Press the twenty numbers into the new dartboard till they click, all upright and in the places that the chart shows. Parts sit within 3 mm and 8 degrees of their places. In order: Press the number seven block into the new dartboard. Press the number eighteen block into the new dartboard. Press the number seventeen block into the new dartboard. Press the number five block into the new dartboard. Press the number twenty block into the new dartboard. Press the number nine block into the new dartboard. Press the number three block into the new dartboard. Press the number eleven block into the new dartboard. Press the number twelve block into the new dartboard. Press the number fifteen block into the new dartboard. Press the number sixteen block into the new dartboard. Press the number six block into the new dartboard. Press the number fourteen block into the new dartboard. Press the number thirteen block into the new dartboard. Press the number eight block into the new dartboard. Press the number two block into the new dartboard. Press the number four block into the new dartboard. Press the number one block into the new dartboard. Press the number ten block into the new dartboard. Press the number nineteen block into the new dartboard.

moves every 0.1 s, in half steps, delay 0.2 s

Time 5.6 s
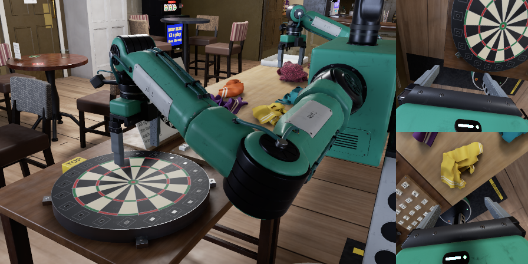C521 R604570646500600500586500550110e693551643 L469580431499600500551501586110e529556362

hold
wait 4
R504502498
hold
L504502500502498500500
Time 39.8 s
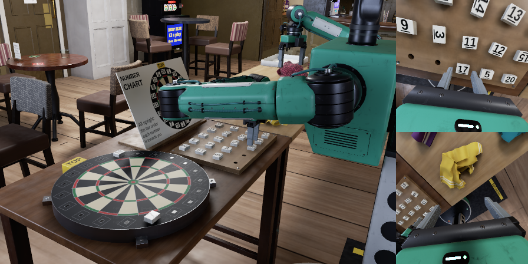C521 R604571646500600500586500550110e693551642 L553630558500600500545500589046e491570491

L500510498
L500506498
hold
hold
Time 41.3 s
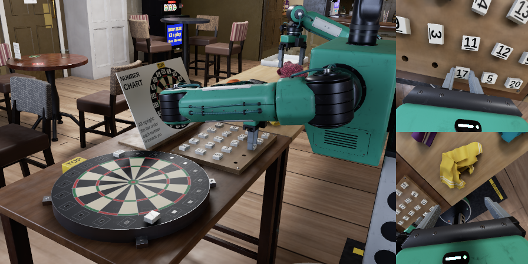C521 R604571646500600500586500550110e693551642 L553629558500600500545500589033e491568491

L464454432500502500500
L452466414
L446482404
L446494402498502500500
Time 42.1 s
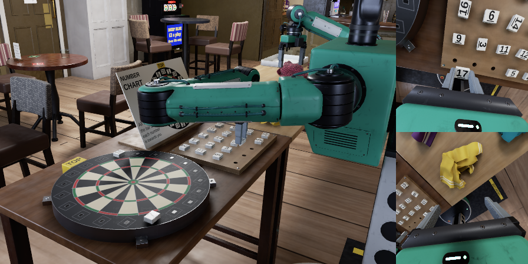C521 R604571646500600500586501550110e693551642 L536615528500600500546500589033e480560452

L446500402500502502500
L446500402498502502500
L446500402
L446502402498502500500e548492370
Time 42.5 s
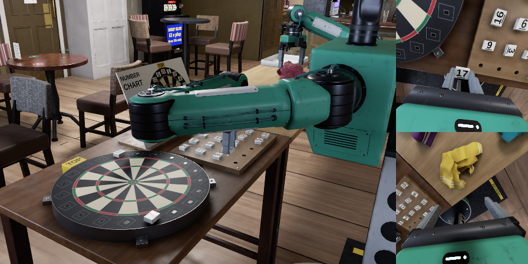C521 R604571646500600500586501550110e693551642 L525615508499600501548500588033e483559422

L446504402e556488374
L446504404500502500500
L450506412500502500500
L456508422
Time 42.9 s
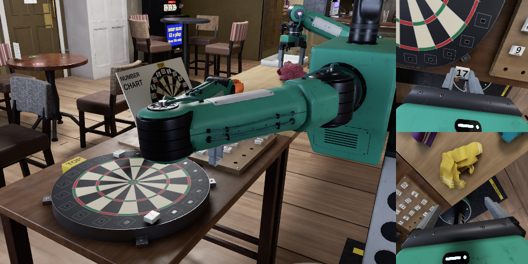C521 R604571646500600500586500550110e693552642 L513616488500600500549500587033e496556393

L466516438
L476522454
L488526476
L498524492500502500500
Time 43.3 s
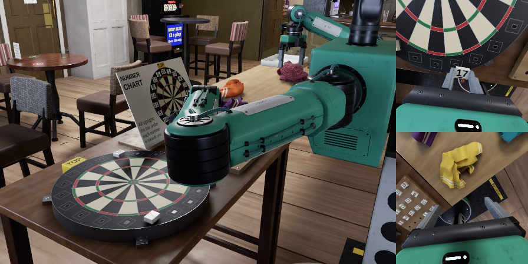C521 R604570646500600500586500550110e693552643 L505618473500600500550500587033e508556379

hold
L502506500
hold
L502502498
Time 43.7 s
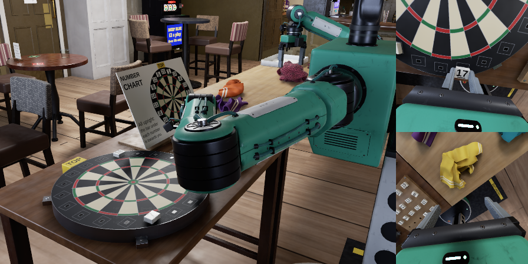C521 R604571646500600500586500550110e693552643 L503621471500600500550500586033e508557378

hold
hold
L502502500
hold
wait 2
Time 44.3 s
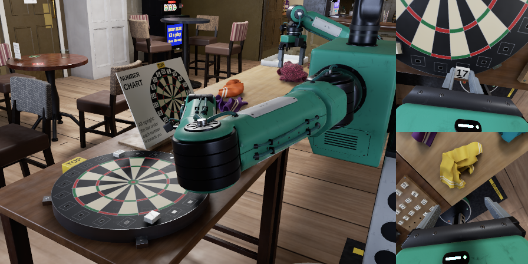C521 R604571646500600500586500550110e693552643 L503621472500600500550500586033e508557378

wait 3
L502504498
L502508498
L502512498500498500500
L502512500
L502514500
L502514498
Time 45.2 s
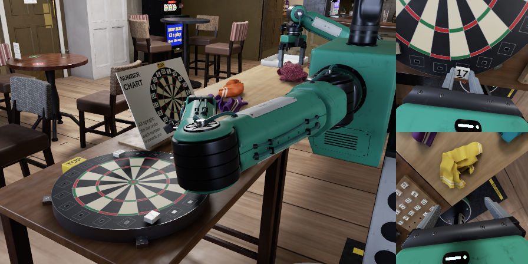C521 R604571646500600500586500550110e693552643 L504623472500600500550500587033e508557378

L502514498
L502512498
L502514498
L502514498
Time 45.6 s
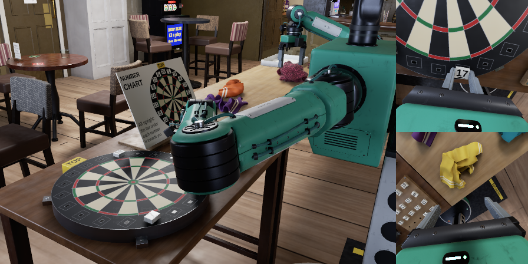C521 R604571646500600500586500550110e693552643 L504626472500600500550500587033e508558379

L502514498
L502516498
L502520498
L502526498
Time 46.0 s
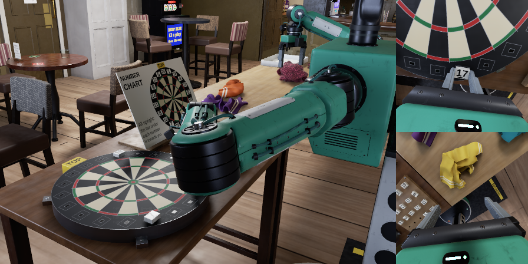C521 R604571646500600500586500550110e693551643 L504627472499600500550500587033e508558379

L500502500500500500500
hold
hold
hold
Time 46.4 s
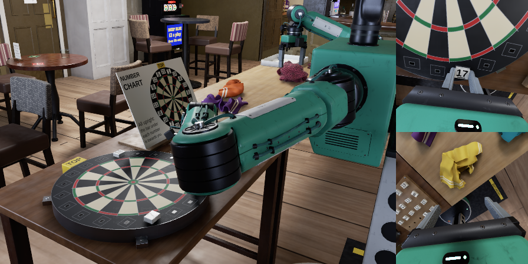C521 R604571646500600500586500550110e693552643 L504627472499600500550500587033e508559379

hold
hold
L500498500
R502502498 L500496500
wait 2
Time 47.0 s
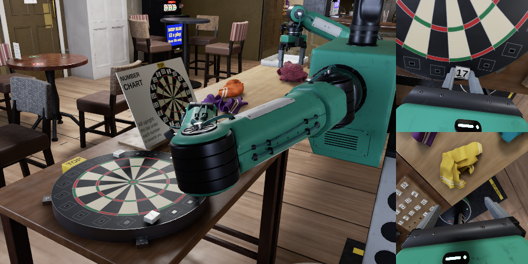C521 R604571646500600500586500550110e693552643 L504627472499600500550500587033e508559379

L502500498
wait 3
L502500500500500500513
hold
hold
L502502498
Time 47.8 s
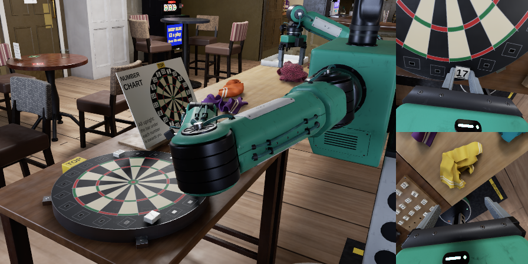C521 R604571646500600500586500550110e693552643 L504627472499600500550500587046e508559379

L502494498
L500472498
L506456508
L518460530
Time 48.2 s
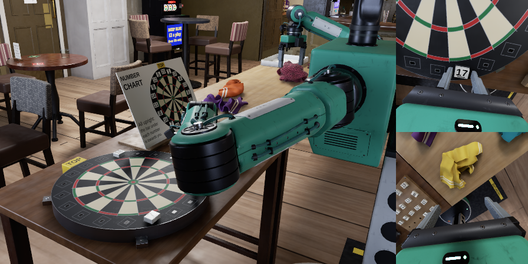C521 R604571646500600500586500550110e693552643 L504623472499600500550500587046e508558379

L534474556500498500500
L546486576
L554492590500498500500e418510622
L558496596500498500500
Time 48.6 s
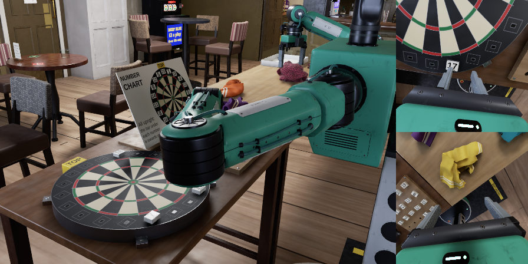C521 R604571646500600500586500550110e693552643 L511618485499600500549500587046e499559389

L558498596
L560502596500498500500
L558502596
L558502596502498498500e469514640
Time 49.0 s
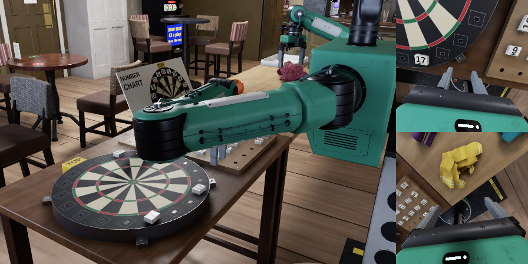C521 R604571646500600500586500550110e693552643 L521617503499600499548501588046e485561418

L558500596502498498500e481506640
L560500596502498500500
L558500594502498500500
L558502594502498500500
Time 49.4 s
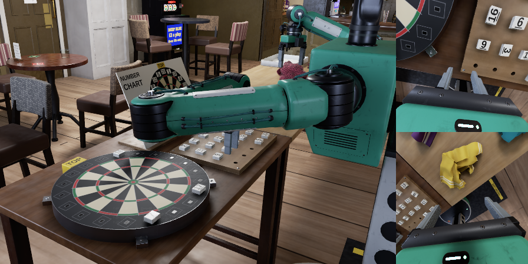C521 R604571646500600500586500550110e693552642 L534617526499600499546501589046e480562448

L558502594
L558502594502498500500
L556500594e532508608
L558500596502498498500e538506604
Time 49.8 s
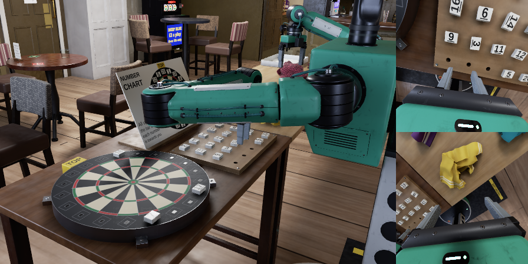C521 R604571646500600500586500550110e693552642 L544617543499600499545501589046e484564475

L558502594e544504600
L556508592500498500500
L550514584502498500500
L538524564502498500500
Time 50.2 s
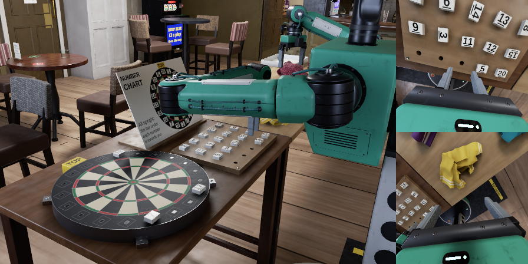C521 R604571646500600500586500550110e693552642 L556618564500600499544501590046e494565497

L524530540502498500500
L512530518
L504524504
L500516496
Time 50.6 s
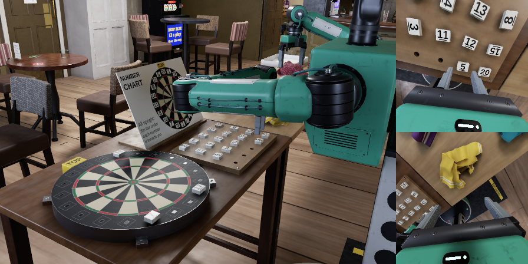C521 R604571646500600500586500550110e693551643 L562623574500600499542501591046e500568506

L500510496
hold
hold
L500500498
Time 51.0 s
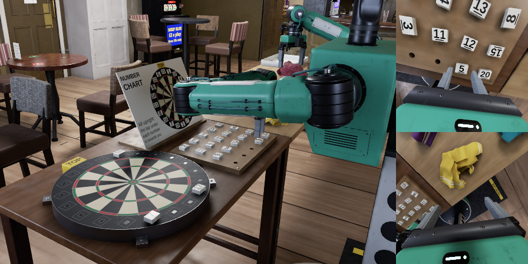C521 R604571646500600500586500550110e693551643 L562625574500600500543500591046e500569506

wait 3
L500500496
hold
L502500496
hold
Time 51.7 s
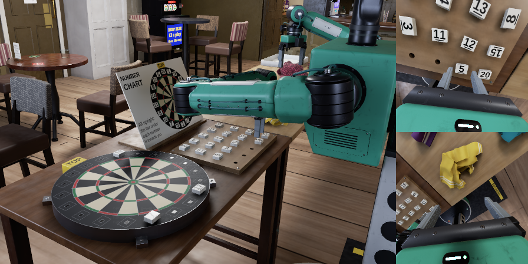C521 R604571646500600500586500550110e693551643 L562625574500600500543500591046e500569506

hold
L504516494
L506528494
L504532494
L502524496
L502518496
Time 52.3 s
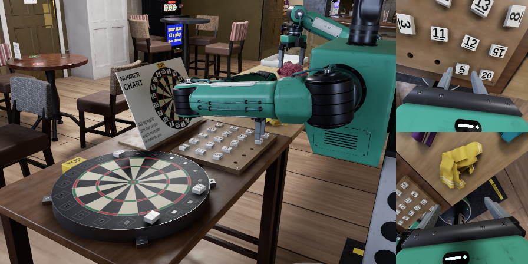C521 R604571646500600500586500550110e693551643 L562629573500600500543500590046e500572506

L502510498
hold
hold
L500502496500500500460
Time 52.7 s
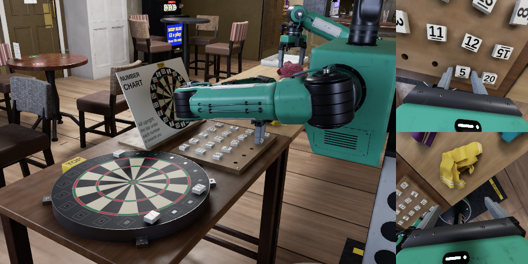C521 R604571646500600500586500550110e693551643 L562632573500600500543500590046e500573506

L500502496500500500460
L502500498500500500460
L502500498502500500490
L502496498502500500490
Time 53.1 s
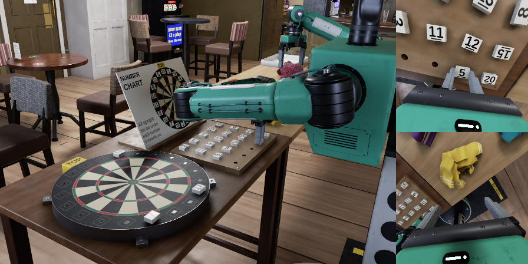C521 R604571646500600500586500550110e693551643 L562632573500600500543500590033e500573506

L500474496500500500490
L498450496e492472498
L478440486e480464482
L454442474500502500500e468468460
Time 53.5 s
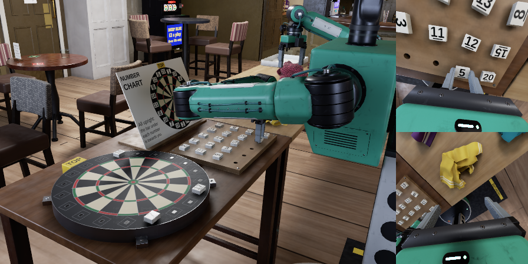C521 R604571646500600500586500550110e693551643 L562627573500600500543500590033e500570506

L428458460e456474436
L410472450e452486418
L402486446e452496406
L400494446500502500500e458496404
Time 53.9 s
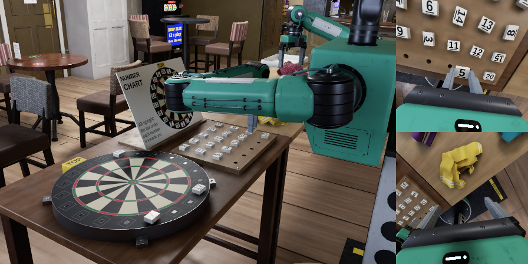C521 R604571646500600500586500550110e693552643 L548617566500600500544500590033e491564494

L400500446
L400502446498502502500
L400502446
L400502444
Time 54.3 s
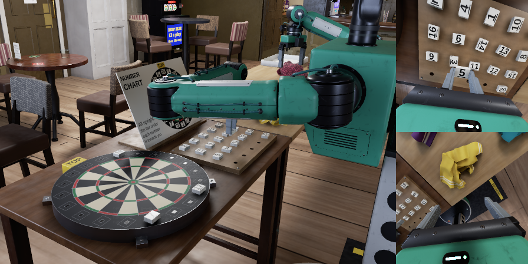C521 R604571646500600500586500550110e693552642 L528616555500600500545499589033e484562474

L400502444500502500500
L400502446
L400500446e494492426
L400500446
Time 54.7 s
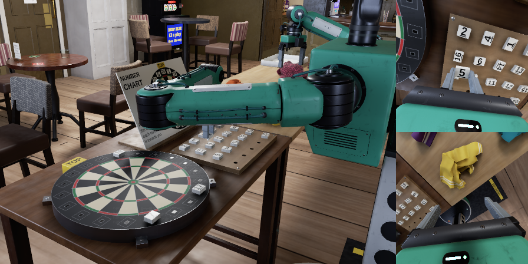C521 R604571646500600500586500550110e693552642 L506616544500600500546500589033e480562455

L400500446500502502500
L400502446
L400502446
L400502446500502500500
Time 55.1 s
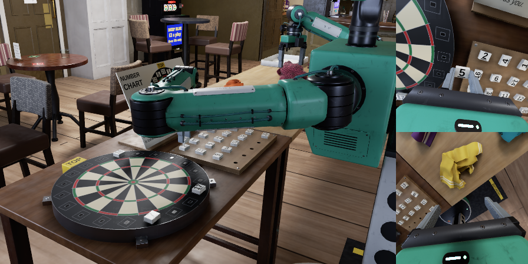C521 R604571646500600500586500550110e693552643 L483616532500600500547500588033e480560439

L400500448e504498472
L400500446e504498476
L400500446e502496486
L402502446500502502500
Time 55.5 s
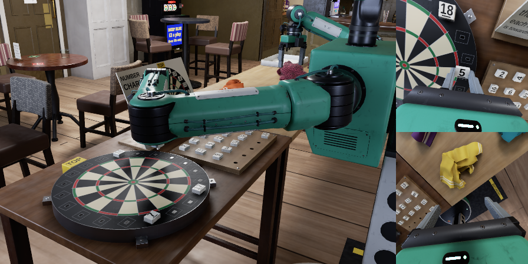C521 R604571646500600500586500550110e693552642 L462616521501600500547500588033e482559430

L400500446
L400500446
L400502446500500500500
L402502448500502500500
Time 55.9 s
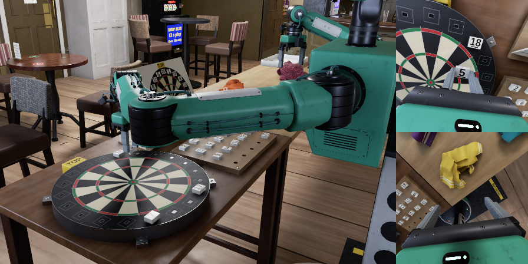C521 R604571646500600500586500550110e693552643 L443616511500600500548500588033e483559425

L402502446e492498534
L402502448
L408504452500502502500
L420510456
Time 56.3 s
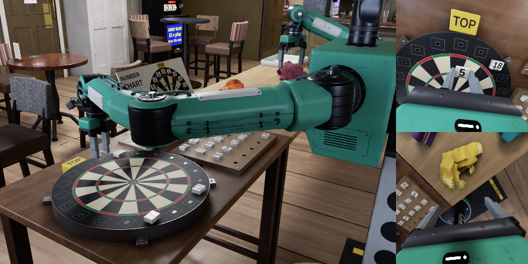C521 R604571646500600500586500550110e693552642 L422616500501600500549499587033e482558426

L438516466
L456522476
L478524488
L496524496
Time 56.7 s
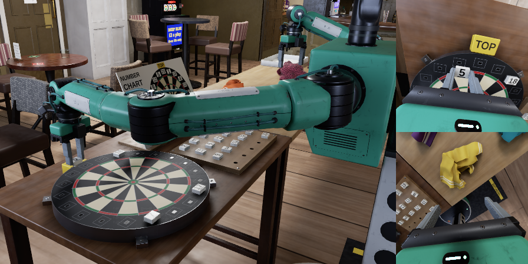C521 R604571646500600500586500550110e693552642 L407620492501600500550499587033e481560432

hold
L504506498
hold
hold
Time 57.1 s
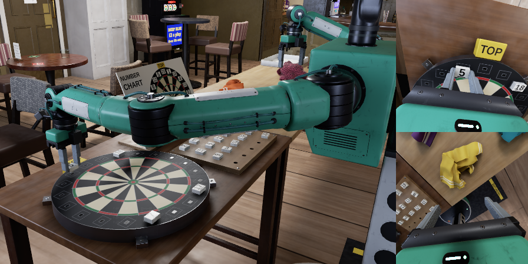C521 R604571646500600500586500550110e693552642 L407622492500600500550500587033e481561432

hold
hold
L504500500
L506500500
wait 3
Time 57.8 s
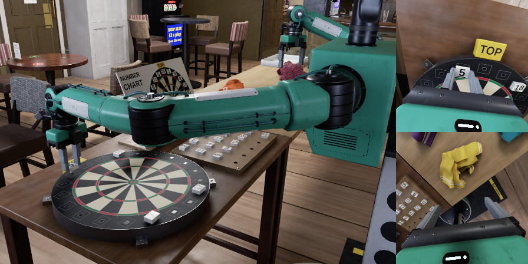C521 R604571646500600500586500550110e693552642 L407622493500600500550500587033e481561432

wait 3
L502502498
L502506498
L502510498
L502512498
L502512498
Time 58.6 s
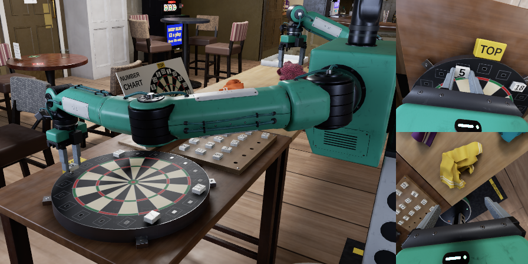C521 R604571646500600500586500550110e693552642 L407623493500600500550500587033e481562433

L504514498
L504514498
L502518498
L502514498
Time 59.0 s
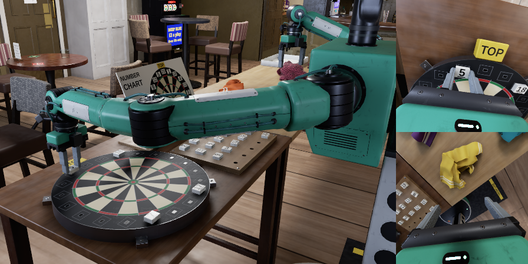C521 R604571646500600500586500550110e693552642 L407626493500600500550500587033e481563433

L502514498
L502520498
L502524498
L502530498
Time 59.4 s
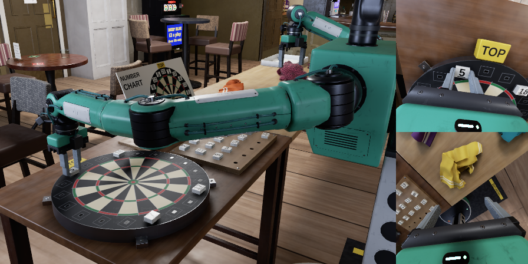C521 R605571646499600500586501550110e693552642 L407626493500600500550500587033e481563433

L500504498
hold
hold
L502502498
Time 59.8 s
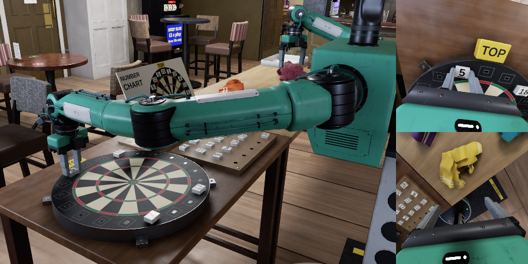C521 R604571646500600500586500550110e693552643 L407626493500600500550500587033e481563433

hold
hold
L502500498
L502496498
hold
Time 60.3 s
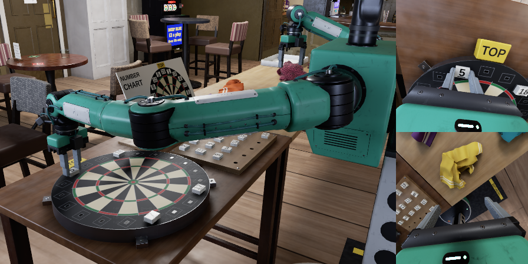C521 R604571646500600500586500550110e693552642 L407626493500600500550500587033e481563433

hold
hold
L502496500500502500513
R502502498
hold
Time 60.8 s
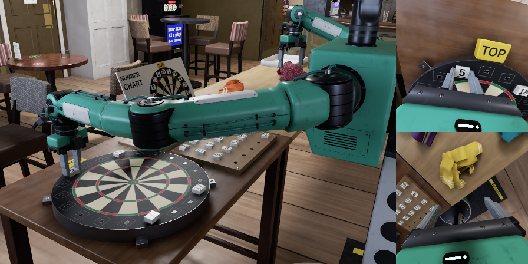C521 R604571646500600500586500550110e693552642 L407626493500600500550500587033e481563433

hold
L504488496
L504468496
L516458504
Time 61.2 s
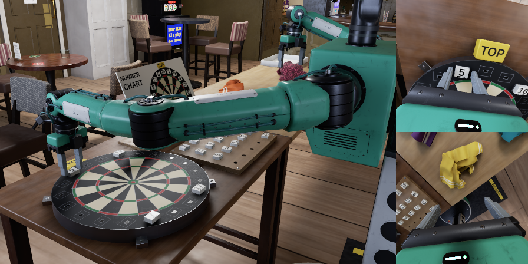C521 R604571646500600500586500550110e693552642 L407625493500600500551500586046e481563433

L540466518500498500500
L566478534
L586486548500498500500e498498506
L596492552e498498508
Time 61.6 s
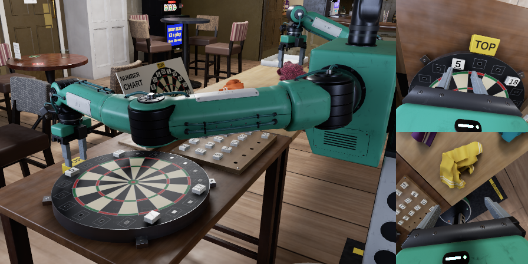C521 R604571646500600500586500550110e693552642 L414618497500600500550500587046e482560429

L600498554500498500500
L602502554
L602502554
L602502556500498498500
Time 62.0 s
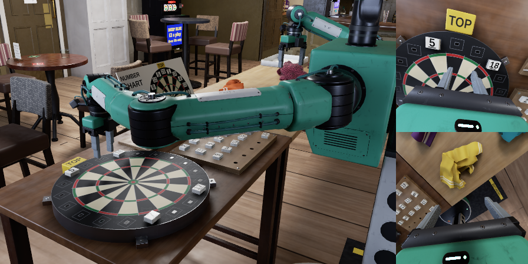C521 R604571646500600500586500550110e693552642 L434617508499600500549501587046e482560426

L602502556e494508536
L602502556e492504544
L602500554502498500500
L602502554
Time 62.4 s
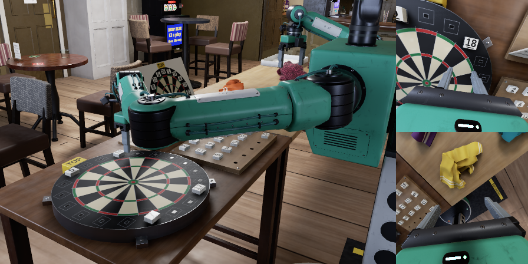C521 R604571646500600500586500550110e693552642 L454617520500600500548501588046e482561430

L602502554500498498500
L600502554500498498500
L600500554e496510568
L600502554500498500500e496504570
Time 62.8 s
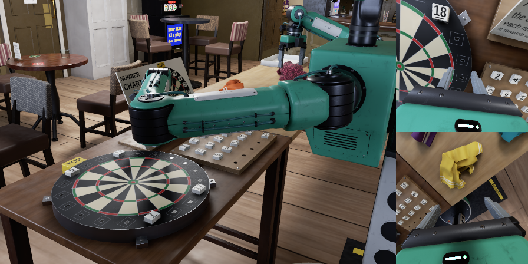C521 R604571646500600500586500550110e693552642 L475617532500600500546500589046e481562438

L600502554
L602502554500498500500
L600498554
L600502552502498498500
